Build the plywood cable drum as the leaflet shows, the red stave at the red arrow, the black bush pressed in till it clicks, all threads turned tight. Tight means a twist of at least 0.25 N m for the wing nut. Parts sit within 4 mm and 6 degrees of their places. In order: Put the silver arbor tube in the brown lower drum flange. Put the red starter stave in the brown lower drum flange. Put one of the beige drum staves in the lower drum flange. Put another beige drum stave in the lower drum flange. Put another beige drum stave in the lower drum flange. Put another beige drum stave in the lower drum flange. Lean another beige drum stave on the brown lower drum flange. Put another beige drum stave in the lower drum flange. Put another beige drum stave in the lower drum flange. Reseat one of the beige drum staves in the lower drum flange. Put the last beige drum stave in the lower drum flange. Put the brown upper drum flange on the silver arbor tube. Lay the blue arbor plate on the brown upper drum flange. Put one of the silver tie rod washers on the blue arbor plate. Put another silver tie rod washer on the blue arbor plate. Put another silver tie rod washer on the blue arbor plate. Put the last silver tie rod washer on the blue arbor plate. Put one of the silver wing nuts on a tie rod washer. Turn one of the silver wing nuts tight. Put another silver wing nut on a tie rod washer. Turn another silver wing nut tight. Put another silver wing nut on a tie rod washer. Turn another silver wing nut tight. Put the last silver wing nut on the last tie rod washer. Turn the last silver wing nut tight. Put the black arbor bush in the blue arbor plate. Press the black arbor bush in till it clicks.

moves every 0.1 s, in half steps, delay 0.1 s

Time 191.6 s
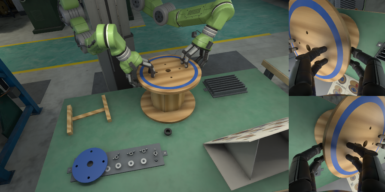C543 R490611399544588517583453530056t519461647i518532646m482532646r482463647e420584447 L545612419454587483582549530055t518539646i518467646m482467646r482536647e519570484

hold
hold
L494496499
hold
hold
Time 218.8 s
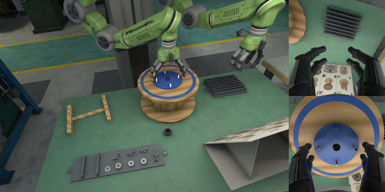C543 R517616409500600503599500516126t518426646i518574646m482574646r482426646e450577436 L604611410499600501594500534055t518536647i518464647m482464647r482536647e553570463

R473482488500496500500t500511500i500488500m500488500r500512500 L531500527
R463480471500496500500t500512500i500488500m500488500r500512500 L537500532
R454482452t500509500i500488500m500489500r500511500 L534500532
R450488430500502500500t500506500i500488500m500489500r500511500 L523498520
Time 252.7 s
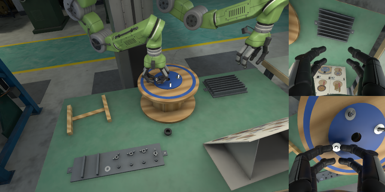C543 R503620403500600500598500479015t518484631i518515631m482511630r482489630e440581442 L613612417499600501594501534055t518536647i518464647m482464647r482536647e557572463

R498518501
R497516502
R498508501
hold
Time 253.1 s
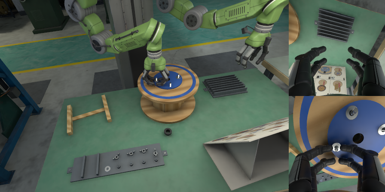C543 R502624403500600500598500479015t518484631i518515631m482511630r482489630e440583442 L613612417499600501594501534055t518536647i518464647m482464647r482536647e557572463

hold
Rt500501499
Rt500501500i500499500
Rt500499500i500501500
Rt500498500i500502500m500502500r500498500
Rt500497500i500503500m500503500r500497500
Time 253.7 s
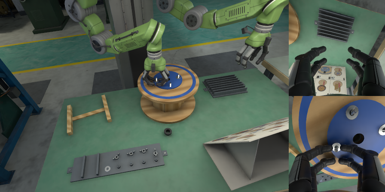C543 R503624403500600500598500479017t518483631i518516631m482511630r482489630e440583442 L613612417499600501594501534055t518536647i518464647m482464647r482536647e557572463

Rt500497500i500503500m500504500r500496500
Rt500494500i500506500m500508500r500492500
Ri500506500
Rt500496500i500504500r500495501
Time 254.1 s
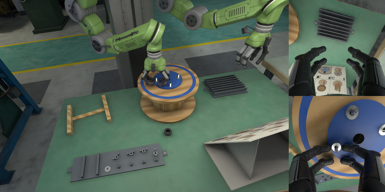C543 R503624403500600500598500479027t518477631i518521631m482518630r482482630e440583442 L613612417499600501594501534055t518536647i518464647m482464647r482536647e557572463

Rt500499500m500503501
R498496501t500501500
R498482501t500502500r500499500
R497464500t500502500i500499500
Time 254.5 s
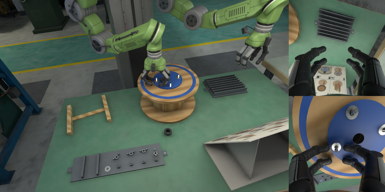C543 R502622403500600500598500479029t518477631i518522631m482521631r482480631e440583442 L613612417499600501594501534055t518536647i518464647m482464647r482536647e557572463

R496454495
R498456487t500501500
R496472468
R495488444
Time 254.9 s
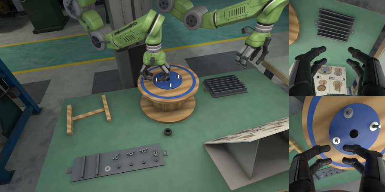C543 R502614399500600500598500479027t518479631i518521631m482521631r482479630e443577441 L613612417499600501594500534055t518536647i518464647m482464647r482536647e557572463

R492506420500502500500e534492479
R491518402e541498469
R491528389e545506456
R490534384
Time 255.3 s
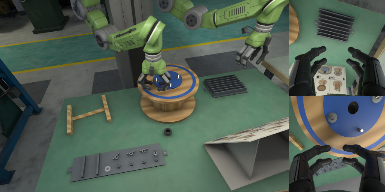C543 R501617380500600501598500478026t518479631i518521631m482521631r482479630e451577434 L613612417499600501594500534055t518536647i518464647m482464647r482536647e557572464

R490540384
R491544386
R492550390
R492552390
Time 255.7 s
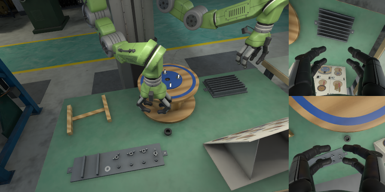C543 R499627356500600502598501478026t518479631i518521631m482521631r482479630e459580420 L613612417499600501594500534055t518536647i518464647m482464647r482536647e557572464

R493556392
R495558394
R495558401
R495556411496498498500
